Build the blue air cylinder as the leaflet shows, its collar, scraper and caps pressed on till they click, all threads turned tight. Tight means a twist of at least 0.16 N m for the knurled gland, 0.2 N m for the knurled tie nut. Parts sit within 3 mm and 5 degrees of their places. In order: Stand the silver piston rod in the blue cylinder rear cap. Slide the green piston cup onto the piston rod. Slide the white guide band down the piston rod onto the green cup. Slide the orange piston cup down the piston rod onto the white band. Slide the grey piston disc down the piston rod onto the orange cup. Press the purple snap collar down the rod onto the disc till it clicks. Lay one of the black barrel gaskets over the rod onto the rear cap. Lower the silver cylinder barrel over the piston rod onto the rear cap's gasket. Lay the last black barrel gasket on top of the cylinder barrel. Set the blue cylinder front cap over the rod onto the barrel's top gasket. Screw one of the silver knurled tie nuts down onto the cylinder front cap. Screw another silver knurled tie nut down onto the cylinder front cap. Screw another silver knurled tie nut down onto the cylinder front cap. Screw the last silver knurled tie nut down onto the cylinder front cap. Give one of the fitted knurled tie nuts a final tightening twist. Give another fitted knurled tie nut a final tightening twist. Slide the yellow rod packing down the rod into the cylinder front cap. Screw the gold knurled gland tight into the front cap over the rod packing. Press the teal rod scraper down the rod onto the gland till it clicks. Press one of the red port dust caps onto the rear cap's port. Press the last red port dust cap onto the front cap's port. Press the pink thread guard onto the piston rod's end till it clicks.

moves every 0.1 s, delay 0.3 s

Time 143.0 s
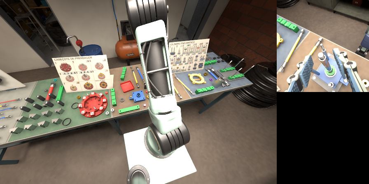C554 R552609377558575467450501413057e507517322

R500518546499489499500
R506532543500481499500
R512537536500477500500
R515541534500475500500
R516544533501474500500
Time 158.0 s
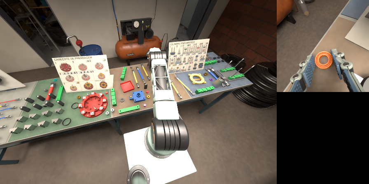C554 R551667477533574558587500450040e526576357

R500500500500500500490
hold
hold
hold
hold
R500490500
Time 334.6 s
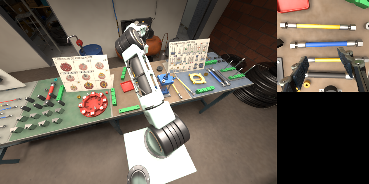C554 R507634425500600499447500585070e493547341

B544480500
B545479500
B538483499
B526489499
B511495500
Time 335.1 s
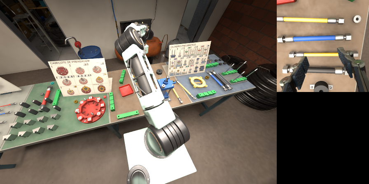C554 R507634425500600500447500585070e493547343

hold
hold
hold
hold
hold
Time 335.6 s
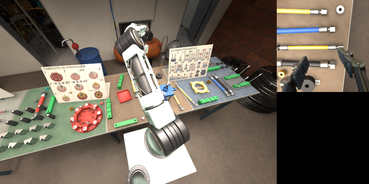C554 R507634426500600500447500585070e493547341

R499500500500499500500
R493504501500493500500
R484508503500486500500
R475512505500477500500
R469514506500471500500
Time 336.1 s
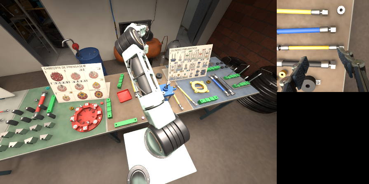C554 R507634426500600500446500584070e493547341

R465516506500467500500
R463517506500466501500
R466516506500468501500
R470514505501472501500
R475511504501477501500
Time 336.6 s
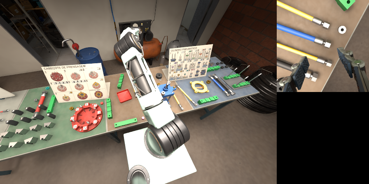C554 R491641428501600499412501547070e490554343

R480508503500482500500
R488506503500488500500
R492504502500493501500
R496502501500497501500
hold
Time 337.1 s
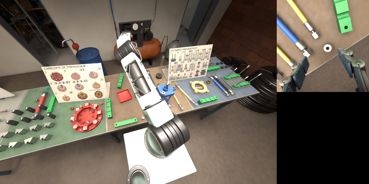C554 R478648430501600500400501504070e489562346

R500499500501500500500
hold
R500499500500500500500
hold
hold
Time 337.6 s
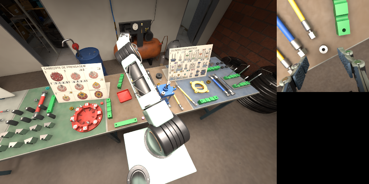C554 R476648431500600500400500500070e489562345

R499510501500500500466
R499519501501500500500
R499524501
R499524500e495514502
R500524500
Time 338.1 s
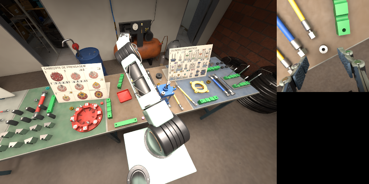C554 R476651431500600500400500500063e489564346

R500522500
R500516500
R500511500
R500506500
hold
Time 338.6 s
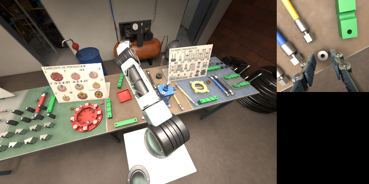C554 R476663431500600501400500500036e488571347

hold
hold
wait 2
R500500500500500500477
hold
hold
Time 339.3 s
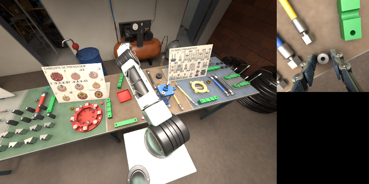C554 R476666431500600501400500500036e488571347

hold
hold
hold
hold
hold
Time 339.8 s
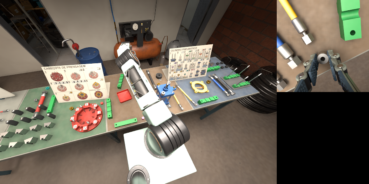C554 R476666431500600501400500500024e488571347

hold
hold
R500489500
R501476500
R505463499500497500500
R513459496500494500500
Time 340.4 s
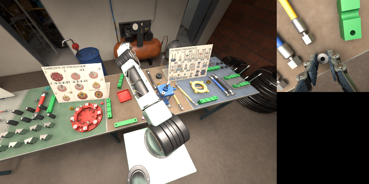C554 R476665431500600501400500500024e488570347

R527464492499487500500
R542474487499481500500
R549481485499478500500
R550483484500478499500
R550485484500478499500e517471491
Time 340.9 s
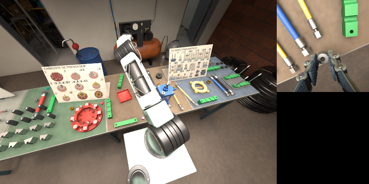C554 R484647429500600501401500485024e491553343

R550487484499479500500e519476493
R548489486499481500500
R544491487500484499500
R537494489500487499500
R528497491499491500500
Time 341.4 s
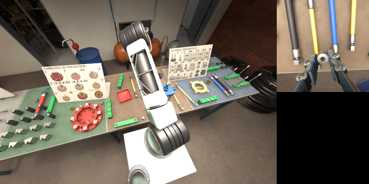C554 R511639420499600501415499448024e502537339

R520499494499495500500
R513500496500497499500
R506499498
hold
R500500500
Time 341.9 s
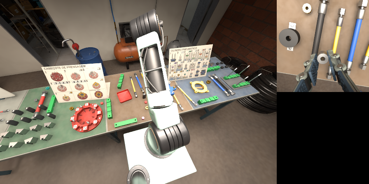C554 R528637416499600500425500433024e509533337

hold
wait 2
B496502500
B485507500
B470514500
B460519500
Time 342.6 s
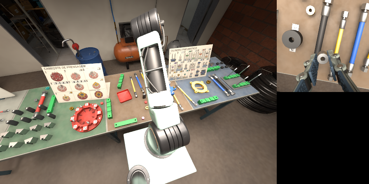C554 R529637415500600500426500433024e509532337

B456520501
B460518501
B470514500
B484508500
B497503500
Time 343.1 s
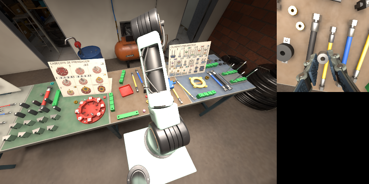C554 R529637415500600501426501433024e508532335

R500502503499500501500 B502504500
B502509500
R499499499 B500515500
B499519500
B499524499
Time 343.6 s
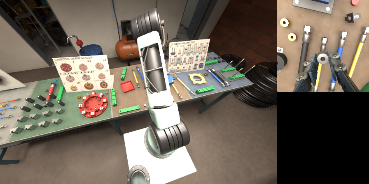C554 R528638415499600500426499433024e508533337

B500527499
B500531500
B500533500
B500535500
B500536500
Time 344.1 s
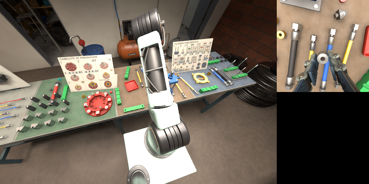C554 R528637415499600500426500433024e507533337

B500537499
B500537499
B500537500
B500536500
B500535500
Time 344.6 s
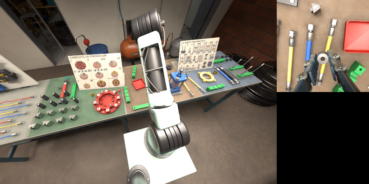C554 R529637415500600500426500433024e507533337

B500532499
B500529499
B500526500
B500522500
B500518500
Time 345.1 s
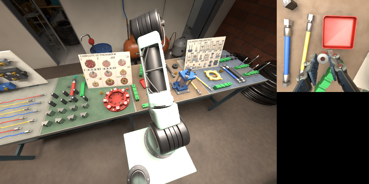C554 R529637415500600500426500433024e508533337

B500513500
B500509500
hold
hold
hold
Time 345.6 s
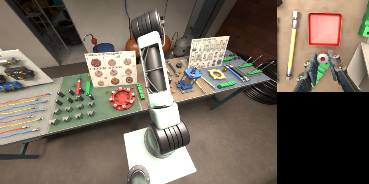C554 R529637415500600500426500433024e509533337

hold
hold
R510496500500495500500
R522492500500490500500
R535488499500486500500
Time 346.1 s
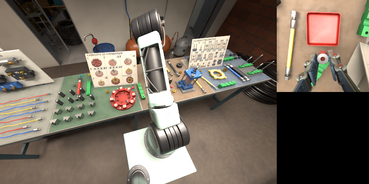C554 R529637415499600500426500433024e509533338

R543485499500482500500
R549482499500478500500
R551482499500477501500
R552482500500477500500
R551482500500477500500e528503501
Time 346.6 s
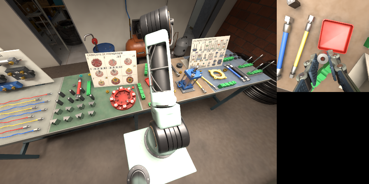C554 R545632415500600500445500417024e521530338

R550482499500478500500
R551482499501478500500
R552482499501477500500
R552482499500477500500
R551483499500477499500
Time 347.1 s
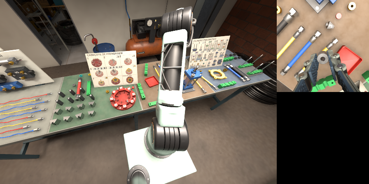C554 R573622415499600500484499401024e538532338

R551484498501478499500
R551485492501478500500
R549488484500480500500
R544493473500483500500
R537498465500487500500
